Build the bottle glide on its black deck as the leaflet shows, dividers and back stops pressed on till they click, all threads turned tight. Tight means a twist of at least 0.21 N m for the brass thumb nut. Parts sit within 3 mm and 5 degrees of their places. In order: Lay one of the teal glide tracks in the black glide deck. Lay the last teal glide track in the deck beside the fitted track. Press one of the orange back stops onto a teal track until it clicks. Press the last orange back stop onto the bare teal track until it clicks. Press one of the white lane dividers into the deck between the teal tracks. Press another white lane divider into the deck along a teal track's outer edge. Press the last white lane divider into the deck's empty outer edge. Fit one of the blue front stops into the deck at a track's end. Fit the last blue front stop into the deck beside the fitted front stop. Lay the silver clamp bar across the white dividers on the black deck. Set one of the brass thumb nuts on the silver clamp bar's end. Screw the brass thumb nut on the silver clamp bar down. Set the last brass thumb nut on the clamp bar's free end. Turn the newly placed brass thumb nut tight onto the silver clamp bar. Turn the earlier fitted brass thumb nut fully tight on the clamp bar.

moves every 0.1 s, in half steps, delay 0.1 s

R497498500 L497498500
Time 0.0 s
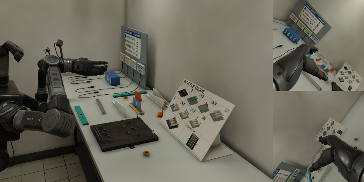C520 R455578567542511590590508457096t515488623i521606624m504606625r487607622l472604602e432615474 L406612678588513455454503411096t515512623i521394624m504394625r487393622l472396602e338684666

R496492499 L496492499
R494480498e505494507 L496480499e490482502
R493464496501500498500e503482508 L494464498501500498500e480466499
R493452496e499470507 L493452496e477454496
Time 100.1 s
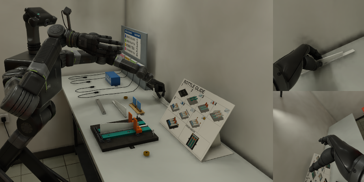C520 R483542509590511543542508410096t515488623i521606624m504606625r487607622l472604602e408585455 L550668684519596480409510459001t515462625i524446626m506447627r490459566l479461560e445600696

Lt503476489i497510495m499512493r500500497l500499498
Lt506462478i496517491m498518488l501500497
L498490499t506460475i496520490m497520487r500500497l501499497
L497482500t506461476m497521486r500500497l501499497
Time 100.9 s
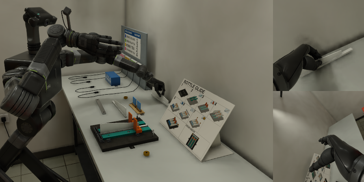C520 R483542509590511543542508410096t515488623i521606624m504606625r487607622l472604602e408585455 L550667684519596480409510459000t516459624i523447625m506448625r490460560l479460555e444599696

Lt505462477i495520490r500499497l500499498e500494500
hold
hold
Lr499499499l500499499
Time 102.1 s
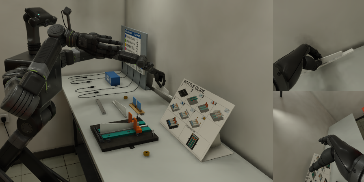C520 R483542509590511543542508410096t515488623i521606624m504606625r487607622l472604602e408586455 L550646684520596481411510456000t515459624i524447625m506448625r490457556l478458551e442592699

L449432470501446498500
L437450462503440497500
L431466457503440497500
L430476456501440498500e516476482
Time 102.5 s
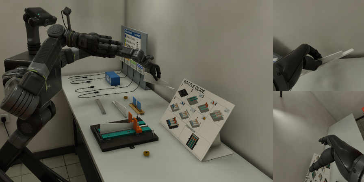C520 R483542509590511543542508410096t515488623i521606624m504606625r487607622l472604602e408586455 L540634678528596491433512426000t515459624i524447625m506448625r490457556l478458551e439585701

L430486456503440500500
L430498456503442500500
L428510455503442500500
L430518456503444503500
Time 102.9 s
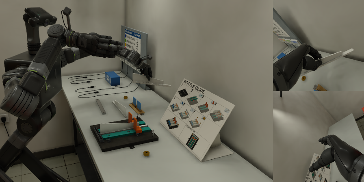C520 R483542508590511543542508410096t515488623i521606624m504606625r487607622l472604602e408586455 L526632670531595504469514406000t515459624i524447625m506448625r490457556l478458551e443581696

L436522458503450503500
L443524462502456501500e531504461
L452522470500466503500e523492467
L463522479500478503500e515488476
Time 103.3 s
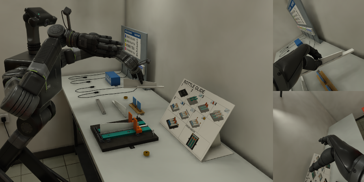C520 R483542508590511543542508410096t515488623i521606624m504606625r487607622l472604602e408585455 L513636662527595517505516401000t515459624i524447625m506448625r490457556l478458551e452582687

L475516486500488503500e511488481
L487506494t504462477
L496500499500498500500
hold
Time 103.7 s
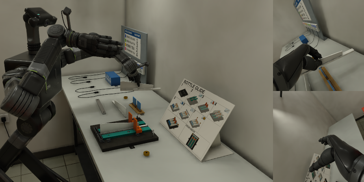C520 R483542508590511543542508410096t515488623i521606624m504606625r487607622l472604602e408586455 L510639660525595518510516402000t515459624i524447625m506448625r490457556l478458551e453580685

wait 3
L497498500
L497500500
hold
hold
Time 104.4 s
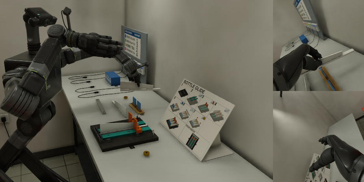C520 R483542508590511543542508410096t515488623i521606624m504606625r487607622l472604602e408586455 L510639660525595518510516402000t515459624i524447625m506448625r490457556l478458551e453581685

hold
B500498501
B500493502
B499485505
B499476508
